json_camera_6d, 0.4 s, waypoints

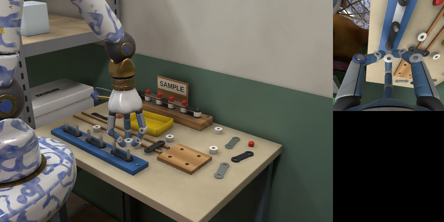R -102 78 961, 4 92 38, 81 -25 53, 19, tips 0 -17 146, 16 8 146, -15 8 146. Base. Camera 536, 0 -92 -40
{"arm": {"position": [-0.102, 0.078, 0.961], "rotation": [-0.585, -0.289, 0.758, 0.810, -0.250, 0.530], "gripper": 0.019, "thumb": [0.000, -0.017, 0.146], "index": [0.016, 0.008, 0.146], "middle": [-0.015, 0.008, 0.146]}, "base": [0.000, 0.000, 0.000]}

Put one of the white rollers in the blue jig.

{"arm": {"position": [-0.103, 0.083, 0.964], "rotation": [-0.584, -0.296, 0.756, 0.811, -0.250, 0.529], "gripper": 0.004, "thumb": [0.000, -0.009, 0.142], "index": [0.005, 0.003, 0.141], "middle": [-0.002, 0.000, 0.139]}, "base": [0.000, 0.000, 0.000]}
